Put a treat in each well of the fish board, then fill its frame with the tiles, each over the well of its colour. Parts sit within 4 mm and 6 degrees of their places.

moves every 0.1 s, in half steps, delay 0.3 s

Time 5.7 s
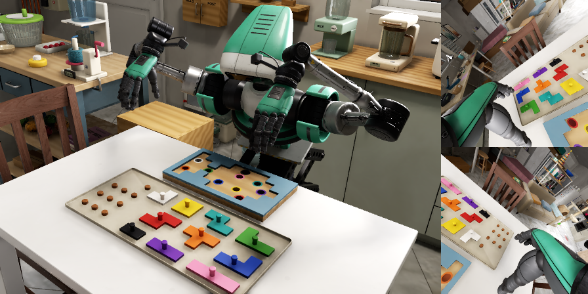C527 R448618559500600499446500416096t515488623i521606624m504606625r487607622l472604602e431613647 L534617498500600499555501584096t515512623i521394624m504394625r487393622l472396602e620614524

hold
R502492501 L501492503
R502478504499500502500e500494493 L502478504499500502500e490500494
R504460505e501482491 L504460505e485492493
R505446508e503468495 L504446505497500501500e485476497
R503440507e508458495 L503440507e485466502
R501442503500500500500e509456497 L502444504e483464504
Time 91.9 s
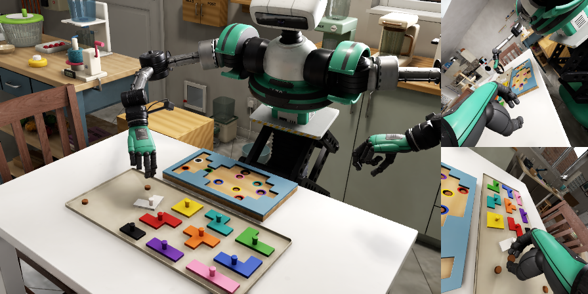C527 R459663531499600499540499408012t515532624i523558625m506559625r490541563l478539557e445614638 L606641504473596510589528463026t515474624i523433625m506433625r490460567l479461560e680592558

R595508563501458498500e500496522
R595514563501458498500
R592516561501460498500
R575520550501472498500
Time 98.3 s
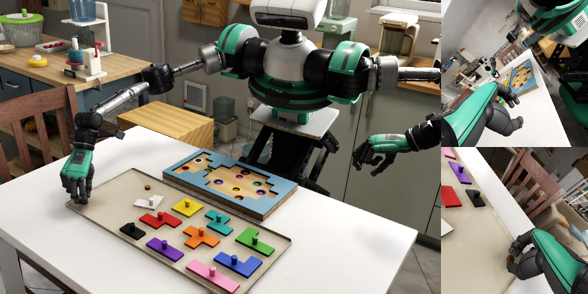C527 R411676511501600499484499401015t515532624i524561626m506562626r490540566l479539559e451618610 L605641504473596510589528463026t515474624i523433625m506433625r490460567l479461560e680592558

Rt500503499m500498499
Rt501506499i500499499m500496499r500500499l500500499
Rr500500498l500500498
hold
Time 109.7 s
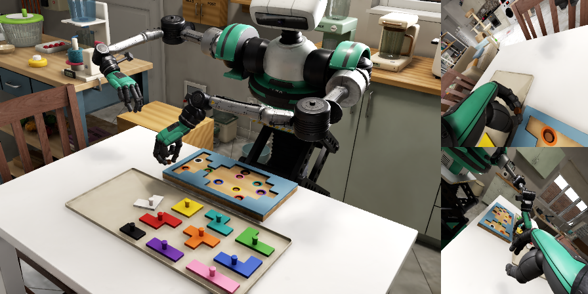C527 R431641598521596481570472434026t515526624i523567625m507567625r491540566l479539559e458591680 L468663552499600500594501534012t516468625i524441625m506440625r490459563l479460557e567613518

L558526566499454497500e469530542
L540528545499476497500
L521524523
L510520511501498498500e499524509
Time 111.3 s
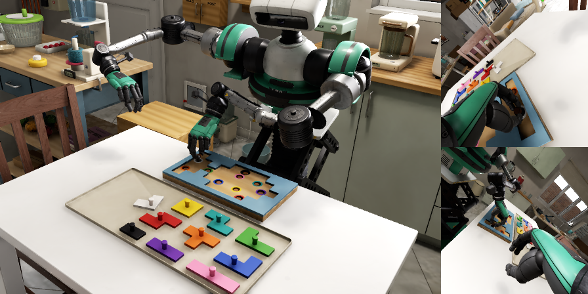C527 R431642598520596481570472434026t515526624i523567625m507567625r491540566l479539559e458591680 L488671575499600500559500581012t516468625i524441625m506440625r490459563l479460557e559624529

Lt500501500m500498500
Lt500502500i500498500m500497500
Lt500503500i500497500m500497500
Lt500502500i500497500r500500501l500500501
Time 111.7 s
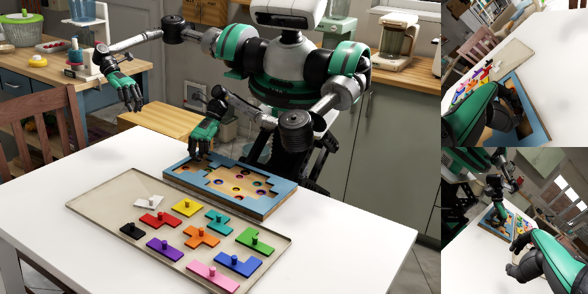C527 R431642598520596481570472434026t515526624i523567625m507567625r491540566l479539559e458591680 L488673575498600500559501581014t516469625i524440625m506439625r490459563l479460557e560627530

Lr500500502
Ll500500501
Li500499500r500500502l500500501
hold
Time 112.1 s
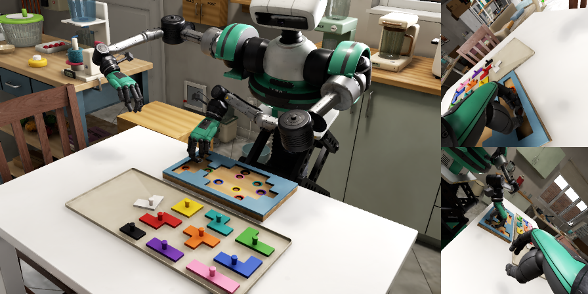C527 R431642598520596481570472434026t515526624i523567625m507567625r491540566l479539559e458591680 L488673575498600500559501581020t515471625i524437625m506436625r490459564l478460558e560627530

L500498500r500501501l500501501
L500486500
L502474497t499502500i500497500m500497500
L503462476500498500500
L505458451t500502500
L509464423500496500500t500501500
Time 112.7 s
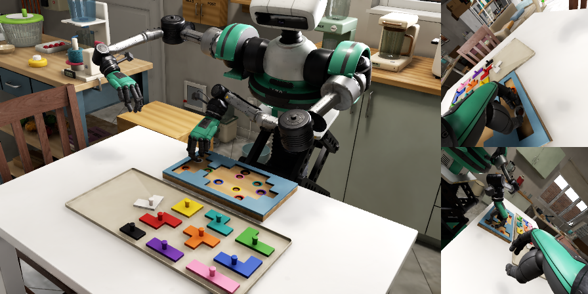C527 R431642598520596481570472434026t515526624i523567625m507567625r491540566l479539559e458591680 L488671575498600500559501581021t515472625i524435625m506435625r490460566l478461559e560626530

L511472405500496500500
L511478393500494500500e557478448
L512482392497494501500e557476451
L514486390e559480457
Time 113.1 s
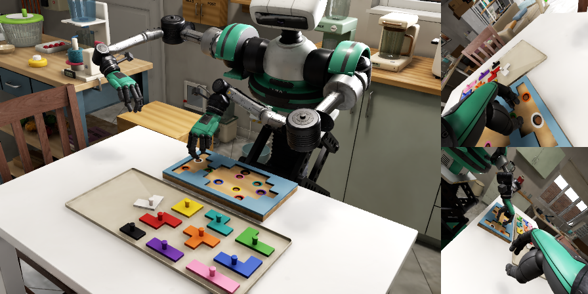C527 R431642598520596481570472434026t515526624i523567625m507567625r491540566l479539559e458591680 L490664561498600500557501582025t515473625i524433625m506433625r490460566l478461559e567623522

L512490392499496502500e560486462
L512492392500494500500e557486470
L514494390500494500500e554486475
L514494390497494501500
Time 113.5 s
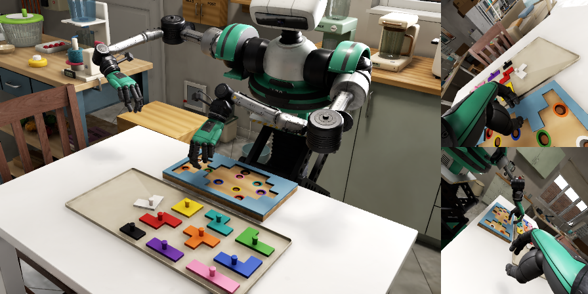C527 R431642598520596481570472434026t515526624i523567625m507567625r491540566l479539559e458591680 L492661538498600499555502584025t515473625i524433625m506433625r490460566l478461559e579619513

L512496392
L512498392499494502500
L514498390499494502500
L514500390497494501500e531488489
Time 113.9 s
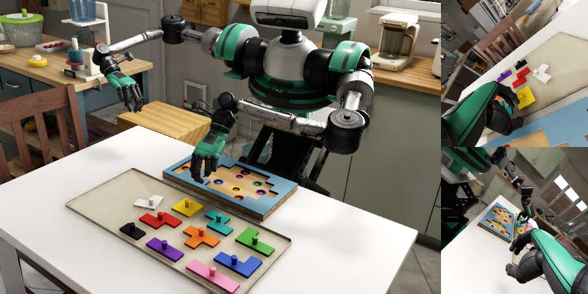C527 R431642598520596481570472434026t515526624i523567625m507567625r491540566l479539559e458591680 L494660518498600498551503586025t515473625i524433625m506433625r490460566l478461559e587617509

L514500390497496501500e524486492
L512502392499494502500e520490494
L512502392499494502500
L512506392497494501500
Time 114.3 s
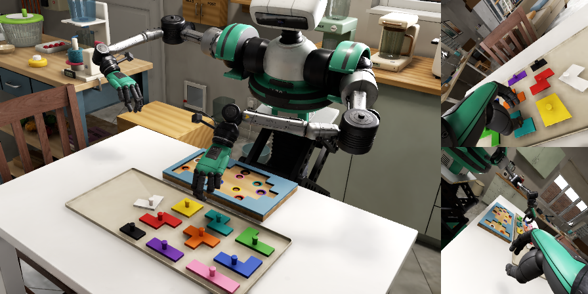C527 R431642598520596481570472434026t515526624i523567625m507567625r491540566l479539559e458591680 L497660496498600497548504587025t515473625i524433625m506433625r490460566l478461559e595616507

L512506392497496501500
L512510392497496501500
L512512392497494501500
L510514395498494503500e476496504
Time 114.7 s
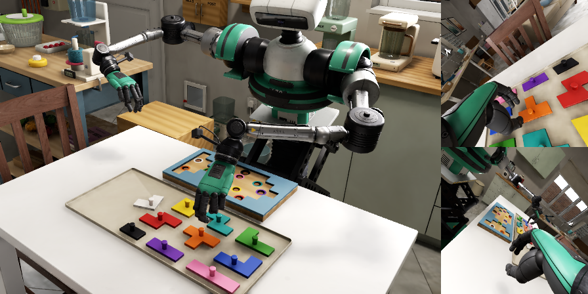C527 R431642598520596481570472434026t515526624i523567625m507567625r491540566l479539559e458591680 L499660473498600496545504589025t515473625i524433625m506433625r490460566l478461559e597614506

L510518402498496503500e471496505
L510520421
L506522447497498501500
L500520474
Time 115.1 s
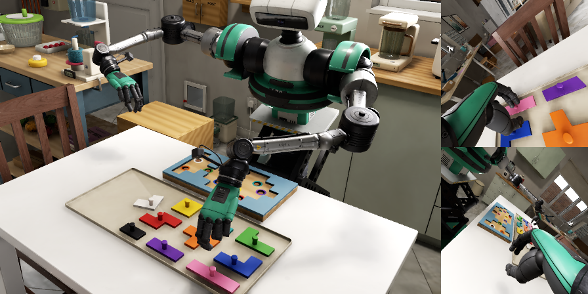C527 R431641598520596481570472434026t515526624i523567625m507567625r491540566l479539559e458591680 L501663451497600496542505591025t515473625i524433625m506433625r490460566l478461559e594614506

L499516490
hold
hold
L501500503
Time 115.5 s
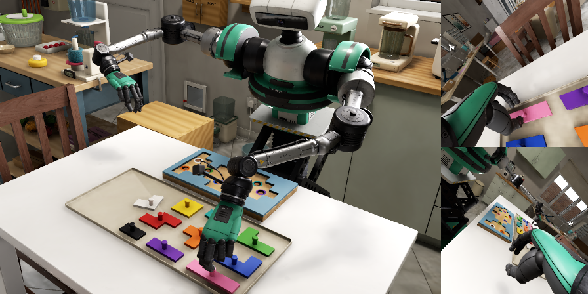C527 R431642598520596481570472434026t515526624i523567625m507567625r491540566l479539559e458591680 L502667441497600495541506591025t515473625i524433625m506433625r490460566l478461559e589614508

hold
hold
hold
L500508500
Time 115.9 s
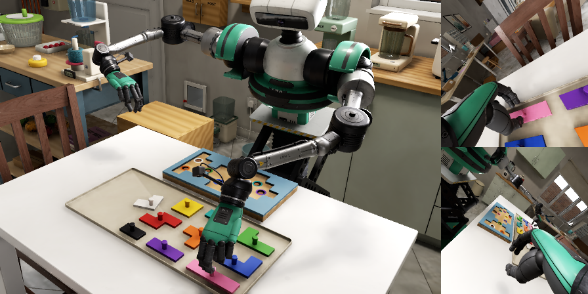C527 R431642598520596481570472434026t515526624i523567625m507567625r491540566l479539559e458591680 L503668441497600494541506591025t515473625i524433625m506433625r490460566l478461559e589615508

L500516500499500502500t500496500i500502500m500503500
L502524501t500494500i500504500m500505500
L502526501i500505500m500505500
L502522501t500495500i500505500m500505500
L499514502t500495500i500505500m500505500
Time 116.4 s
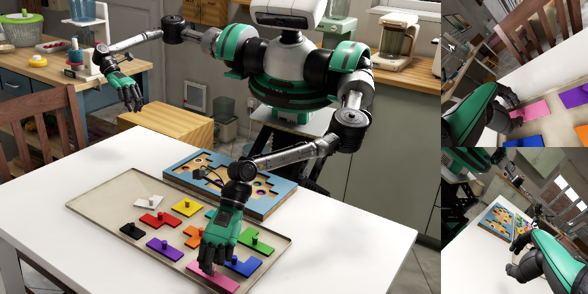C527 R431642598520596481570472434026t515526624i523567625m507567625r491540566l479539559e458591680 L503671441496600494541507591020t515470625i524435625m506436625r490460566l478461559e589616508

Lt500495500i500505500m500505500
L500500500t500495500i500505500m500505500
Lt500500499i500505500m500500499
Lt500497499i499501500m500502499l501500500
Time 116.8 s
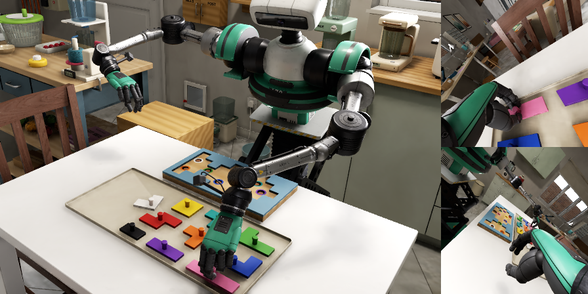C527 R431642598520596481570472434026t515526624i523567625m507567625r491540566l479539559e458591680 L503675441496600494541507591008t515464625i524441625m506442626r490460566l478461559e588618509

Lt500495498r500500499l501500499
Li499500499r500499498l501500498
Lt500496499
Li500502499r500499498
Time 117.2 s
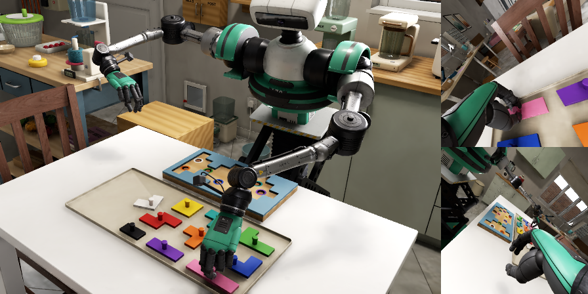C527 R431642598520596481570472434026t515526624i523567625m507567625r491540566l479539559e458591680 L503674441496600494541507591007t515464625i524443626m506443625r490460566l479461559e588618509

hold
hold
L500484500
L501468503
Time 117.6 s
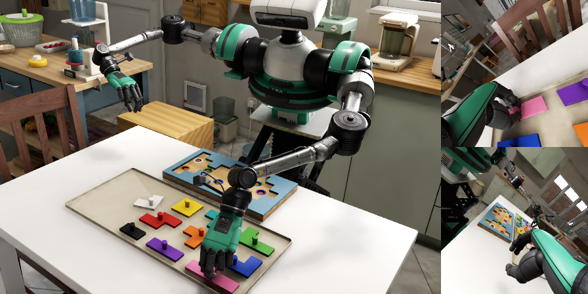C527 R431642598520596481570472434026t515526624i523567625m507567625r491540566l479539559e458591680 L503674441496600494541507591006t515464624i524442625m506442626r491459563l479461557e588618509

L501448513
L505438529
L509438560e549476484
L514448590e557480485
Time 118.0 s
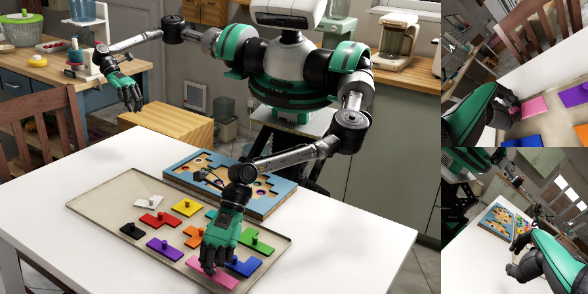C527 R431642598520596481570472434026t515526624i523567625m507567625r491540566l479539559e458591680 L503670441496600494541507591006t515464624i524442625m506442626r491459563l479461557e589617508

L516464608501502498500e554488490
L516472612e545494493
L517480615
L515486617502502497500
